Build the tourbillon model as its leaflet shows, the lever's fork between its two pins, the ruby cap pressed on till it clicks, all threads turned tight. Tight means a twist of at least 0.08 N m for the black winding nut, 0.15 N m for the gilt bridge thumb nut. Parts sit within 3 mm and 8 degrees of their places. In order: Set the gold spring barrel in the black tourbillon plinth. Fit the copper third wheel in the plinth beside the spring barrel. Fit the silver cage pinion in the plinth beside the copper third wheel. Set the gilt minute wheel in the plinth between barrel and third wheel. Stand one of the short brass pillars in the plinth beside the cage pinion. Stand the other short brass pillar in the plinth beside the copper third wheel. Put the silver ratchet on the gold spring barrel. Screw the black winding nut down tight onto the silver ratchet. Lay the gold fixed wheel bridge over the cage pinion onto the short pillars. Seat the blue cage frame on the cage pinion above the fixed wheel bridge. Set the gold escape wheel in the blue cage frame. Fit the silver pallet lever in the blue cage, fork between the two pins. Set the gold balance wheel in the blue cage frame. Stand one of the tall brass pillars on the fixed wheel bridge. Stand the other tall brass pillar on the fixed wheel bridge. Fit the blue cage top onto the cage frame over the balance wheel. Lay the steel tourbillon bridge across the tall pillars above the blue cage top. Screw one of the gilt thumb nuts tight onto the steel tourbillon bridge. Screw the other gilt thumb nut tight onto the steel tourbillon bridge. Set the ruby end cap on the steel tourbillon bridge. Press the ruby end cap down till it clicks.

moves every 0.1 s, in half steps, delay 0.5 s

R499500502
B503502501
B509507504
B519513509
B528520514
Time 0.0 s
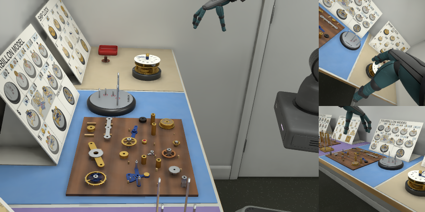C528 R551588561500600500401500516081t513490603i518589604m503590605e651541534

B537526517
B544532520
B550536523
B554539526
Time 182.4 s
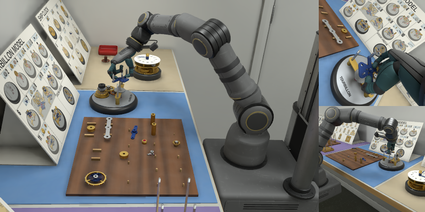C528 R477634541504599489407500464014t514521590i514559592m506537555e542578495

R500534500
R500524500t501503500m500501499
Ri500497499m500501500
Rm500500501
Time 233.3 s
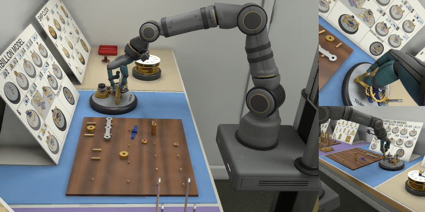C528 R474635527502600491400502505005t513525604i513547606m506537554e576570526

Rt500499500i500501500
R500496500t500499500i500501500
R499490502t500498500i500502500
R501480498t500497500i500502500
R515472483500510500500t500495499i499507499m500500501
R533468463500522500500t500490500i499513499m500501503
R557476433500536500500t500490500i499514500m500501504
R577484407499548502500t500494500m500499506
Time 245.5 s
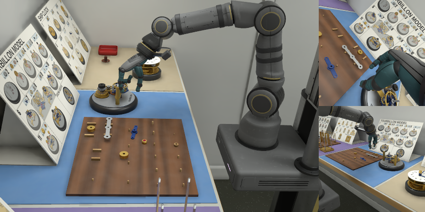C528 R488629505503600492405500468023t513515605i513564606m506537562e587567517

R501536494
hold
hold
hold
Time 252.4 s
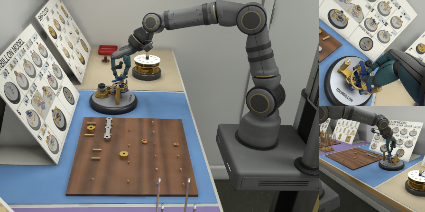C528 R475630540498600492400499504004t513526605i513548606m506537556e577570527

R499512502
hold
hold
hold
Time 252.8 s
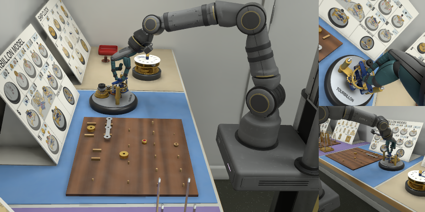C528 R475632540498600492400499504004t513526605i513548606m506537556e576570527

Rt501504499i501495499
R500500500t500501500i500498500
Rt500499500i500501500
R500498500t500499500i500501500
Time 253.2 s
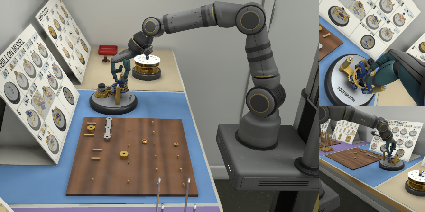C528 R475634540498600492400499504004t513526605i513548606m506537556e576570527

R499490497500498500500t500498500i500502500
R498482490t500497500i500503500
R495480466500492500500t499495500i499507499m500500501
R493482438500486500500t500490500i500512499m500499503
R490488401500478500500t500486499i500515499m500500504
R487494372500472500500t500491500m499500504
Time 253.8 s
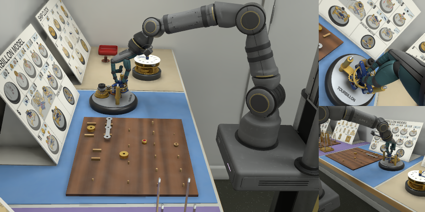C528 R475634540498600492400499504006t513525605i513550606m506537556e576570527

R486498351498468499500t500496500m499500503
R484502342499466497500m500500502
R485514340499466497500
R486528347499466497500m500500501
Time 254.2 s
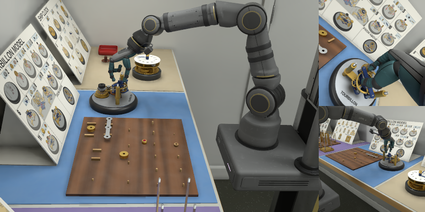C528 R475631535499600492400499499017t513517605i513559606m506536558e576570526

R489548373498470499500
R492562406500474500500
R495564444500482500500
R497554471500486500500
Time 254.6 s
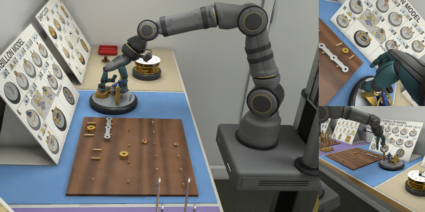C528 R472631509501600492402500480028t513511605i513567605m505536562e574570522

R498536490
hold
hold
hold
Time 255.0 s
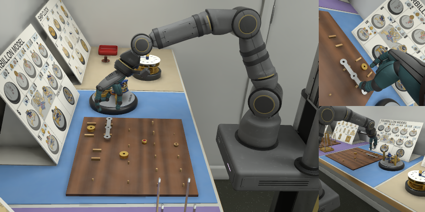C528 R471639492503600492406500466028t513511605i513567605m505536562e568573521

hold
R501510503t500503499i500498500
R502524501t500505499i500495500
R502538501t500505500
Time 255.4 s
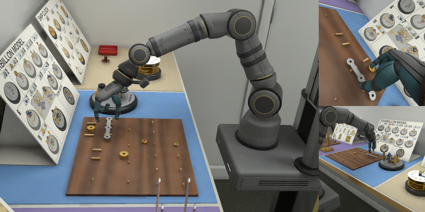C528 R471644491503600492407500463028t513511605i513567605m505536562e566574522

R502544501t500504500i500495500
R502538501t500504500i500496500
R499526502t500504500i500496500
Rt500504500i500496500
Rt500504500i500496500
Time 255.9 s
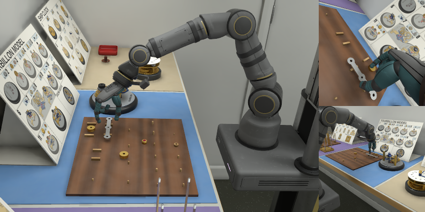C528 R471645491503600492407500463025t513514604i513565605m505536562e566574522

Rt500504500i500496500
Rt500504500i500496500
Rt500504500i500496500
Rt500504500i500496500
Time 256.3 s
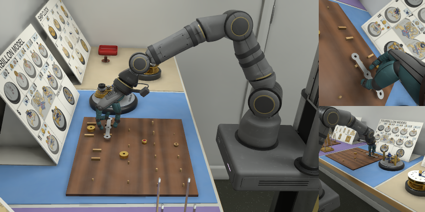C528 R471651491503600492407500463017t513519604i513560605m505536562e564575523

Rt500499500i500495500
Rt500503499i500497499
Rt500507498i501493498m500500498
Rt500509498m500500497
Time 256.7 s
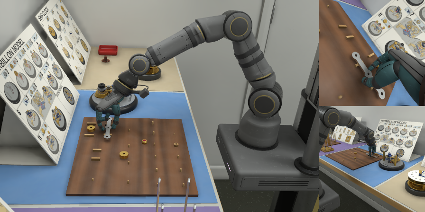C528 R471652491503600492407500463010t513523604i513555605m505536562e563575523

R500498500t500510498i501493498
R500488500m500500497
R500472500t501508498m500500497
R500446504500502500500
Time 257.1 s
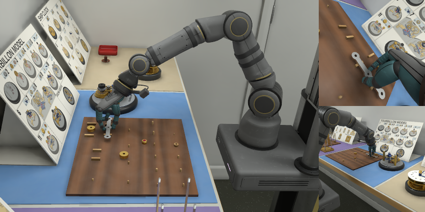C528 R471652491503600492407500463009t513523604i513553605m505536562e563575523

R502422510499504502500i501492498m500500497
R501398532499506502500
R506388559500506500500
R508396594500506500500m500500498
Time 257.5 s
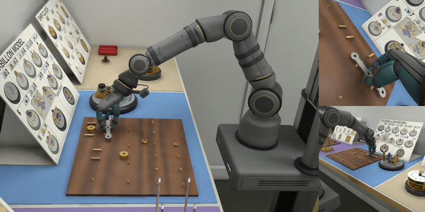C528 R471651491503600492407500463007t513525604i513553605m505536559e564575523

R511416623498506499500
R512446643498508499500
R513468655500508500500m500501499
R513486655501508498500
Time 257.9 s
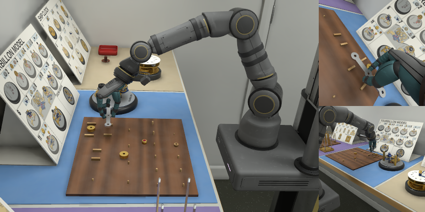C528 R471637494502600492406499465007t513525604i513553605m505537555e569572522

R513494646501506498500
R511504627501506498500
R510508604500506500500
R507514571
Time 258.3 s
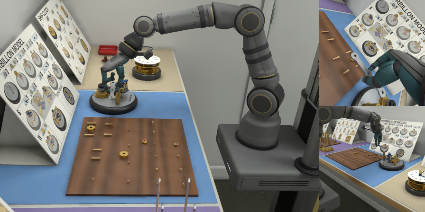C528 R473627514502600491405499469007t513525604i513553605m505537554e573571525

R504516540
hold
hold
R499502502
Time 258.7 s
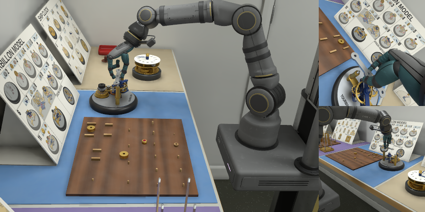C528 R475626533503600492404500471008t513525604i513553605m505538553e573571529

hold
hold
hold
R500500500500502500500
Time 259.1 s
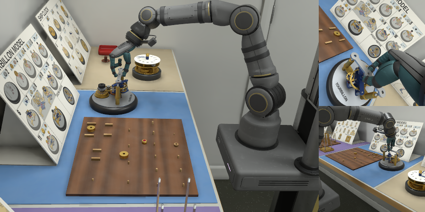C528 R475628540502600491404500473008t513525604i513553605m505538553e573572532

R500502500499504502500
R500504500499508502500
R503506499499510502500
R503508499499510502500
R501508498
R500508500
R500508500
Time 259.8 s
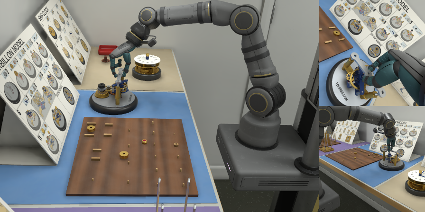C528 R475629540502600491403499474008t513525604i513553605m505538553e573572532

R499508502
R499508502
R500508500
R500504500
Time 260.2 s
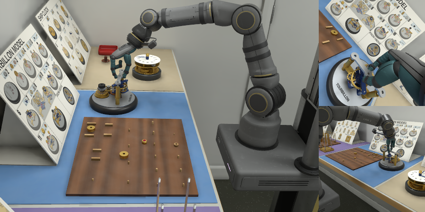C528 R476630540500600491402498479008t513525604i513553605m505538553e574572531

hold
hold
hold
R500502500
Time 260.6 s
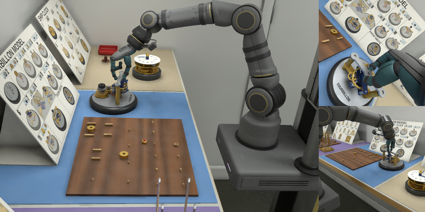C528 R475631540500600491402498479008t513525604i513553605m505538553e574572531

R500504500
R500506500
R499506502
hold
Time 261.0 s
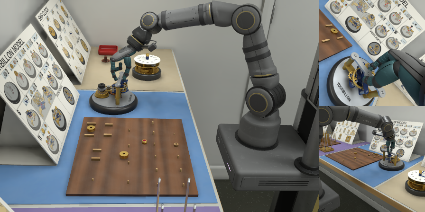C528 R476632540500600491402498479008t513525604i513553605m505538553e574572531

hold
hold
Rt501506498i500494498
R498498499t500502500i500498500
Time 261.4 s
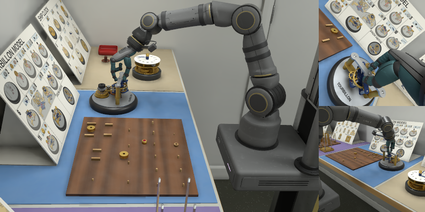C528 R476632540500600491402498479008t513525604i513553605m505538553e574572531

Rt500499500i500501500
Rt500499500i500501500
R500490500t500498500i500502500
R499482497t500498500i500503500
R494472481502496501500t500495500i500506500m500500501
R484470456502494501500t500490500i500511500m500499504
R472476423504490500500t500488500i500513500m500500505
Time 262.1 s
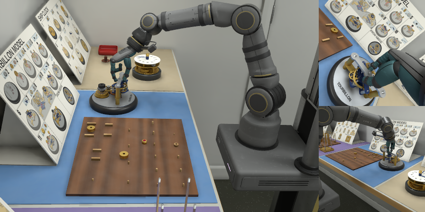C528 R475633540500600491402498479010t513523605i513554606m505538553e574572531

R463484393504486500500m500500505
R456494372506484501500m500500505
R450498360506482501500
R449504355506482501500m500500503
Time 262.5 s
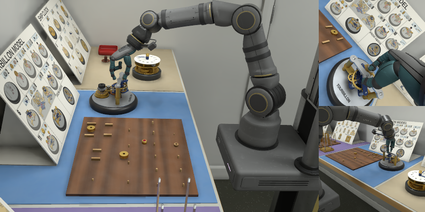C528 R475629538500600491403498477018t512519605i513560606m505537554e574572530

R449512355506482501500e445526476
R452530361506482501500m500500501
R457550373505482503500
R466568400504484502500
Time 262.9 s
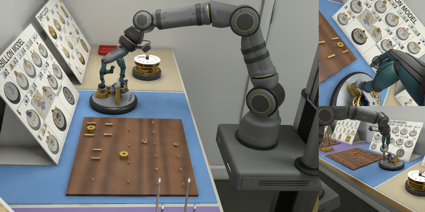C528 R470628523501600494404499471031t512510605i513570606m505537560e571572528

R476578432504488502500
R488570462504490502500
R496556482
R499534493
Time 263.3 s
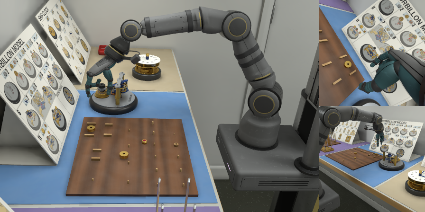C528 R461631498501600498408500461032t512509605i513570606m505537562e561577523

hold
hold
hold
hold
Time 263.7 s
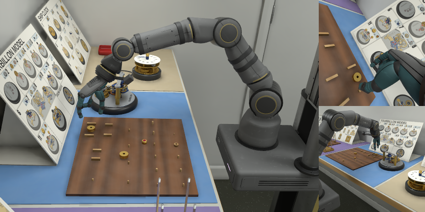C528 R458642490500600500411501455032t512509605i513570606m505537562e555581521

R499512502t500503500i500498500
R499526502t500505500i500496500
R499540502
R499544502t500504500i500495500
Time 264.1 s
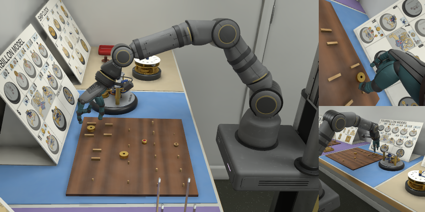C528 R458644489500600500411500455032t512509605i513570606m505537562e555581521

R499536502t500504500i500495500
R499526502t500504500i500494500
R499514502t500504500i500494500
Rt500504500i500494500
Rt500504500i500493500
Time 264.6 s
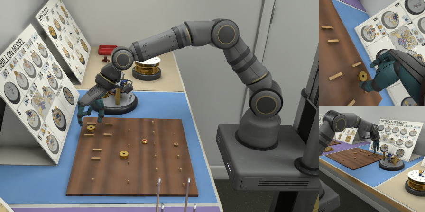C528 R458648489500600500411500455026t513513605i513566606m505537562e554582521

Rt500504500i500493500
Rt500505500i500492499
Rt500505500i501491499
Rt500501500i500495499
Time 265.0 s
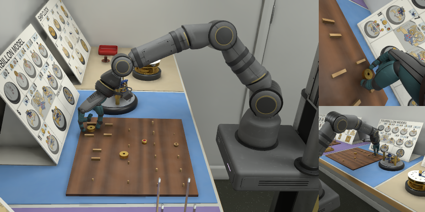C528 R458652489500600500411500455019t513517605i513561606m505537562e553583521

Rt500506498i501491497m500500499
Rt501512497i502486496m500500497
Rt501515496i502485495
Rt501515496m500500497
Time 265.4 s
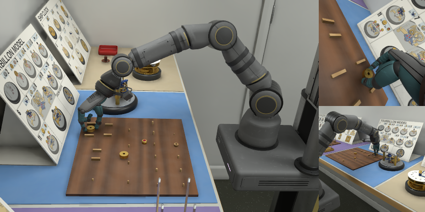C528 R458652489500600500411500455013t513521605i513556606m505537562e553583521

R502492501i502485495m500500497
R502478501
R501454503500496500500m500500497
R502430505500492500500
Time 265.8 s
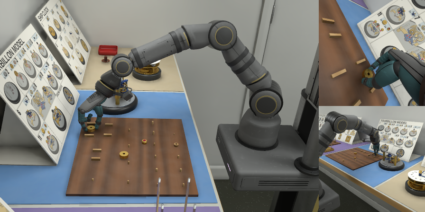C528 R458652489500600500411500455011t513522605i513553606m505537561e553583521

R506406519500486500500
R516390535500480500500m500500498
R528392564500476500500
R539404587498474499500
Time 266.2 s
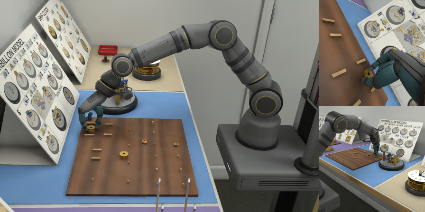C528 R458652489500600500411500455011t513522605i513553606m505537558e553583521

R548428608498472499500m500501498
R553450619498472499500
R556472623500472500500
R553488619500474500500
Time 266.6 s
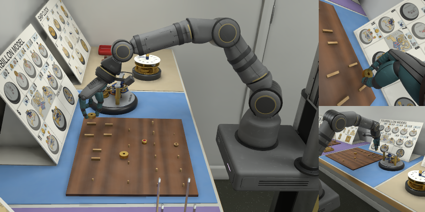C528 R459637492500600500415500448011t513522605i513553606m506537555e557580524

R547500605500478500500
R538508584501482498500
R525514556
R515516532501492498500
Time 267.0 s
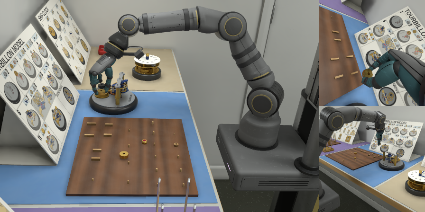C528 R466626508500600500423500436011t513522605i513553606m506538553e564577531

R506512514
hold
hold
hold
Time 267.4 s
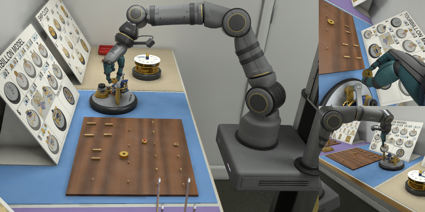C528 R473626524499600500431500428011t513522605i513553606m506538553e567577536

R500500500
hold
hold
R500502500
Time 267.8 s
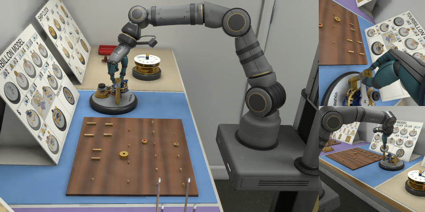C528 R475627527500600500433500426011t513522605i513553606m506538553e567577537

hold
R500504500
R500506500
R500508500
hold
R500504500
hold
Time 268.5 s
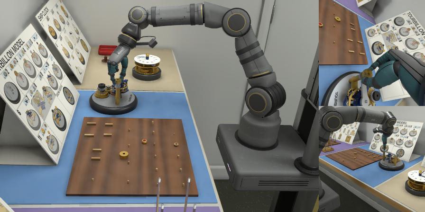C528 R475628527500600500433500426011t513522605i513553606m506538553e567577537

hold
hold
hold
hold
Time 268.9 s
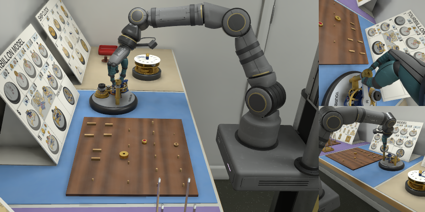C528 R475629527500600500433500426011t513522605i513553606m506538553e567577537

hold
R503500499
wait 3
R500498500500538500500
R500500500500574500500
R502498501500596500500
R501498503499598502500
R501498503499590502500
R501498503499582502500
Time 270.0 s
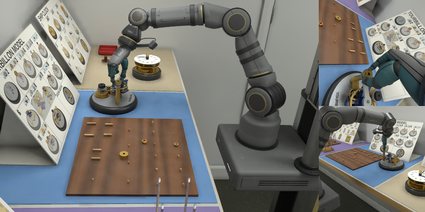C528 R475629527500600500433500426011t512522604i513554606m506538553e568577537

R501498503499572502500
R502498501500564500500
R502498501500560500500t504514496
R502498501500558500500
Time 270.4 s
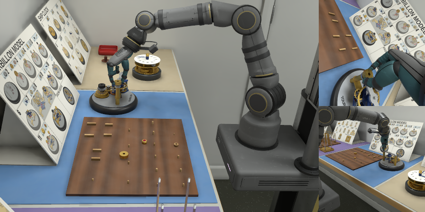C528 R475629527501600500409501459011t511522604i513554606m506538553e574571530

R502498501502544501500
R500498500
hold
hold
